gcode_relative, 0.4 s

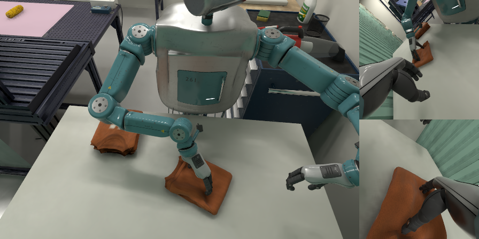R 495 2 22, 1 0 -100, 80 60 0, 96, tips 15 -12 123, 21 106 124, 4 106 125. L 560 301 153, 0 0 -100, 9 100 0, 42, tips 15 -18 125, 22 -76 125, 4 -75 125. Base. Camera 820 -66 751, -64 -2 -77, -5 100 1

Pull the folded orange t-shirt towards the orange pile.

T1 G91 G1 X0.6 Y-1.7 Z-0.4 A-0.2 B-0.2 C-15.1 S95.5
T2 G91 G1 X0.0 Y0.0 Z0.0 A0.0 B0.0 C0.0 S42.0
